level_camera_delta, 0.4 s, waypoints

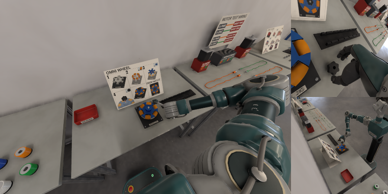R 171 599 360, 0 100 -1, 53 0 85, 57, tips 15 11 124, 24 83 125, 6 83 125, -10 40 66, -21 40 59. Base. Head -26 49. Camera 646, 0 76 65, 100 0 0

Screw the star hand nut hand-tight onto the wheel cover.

R500521498500498501488t500509500i500491500m500492500r500501499l500500500 B500500500
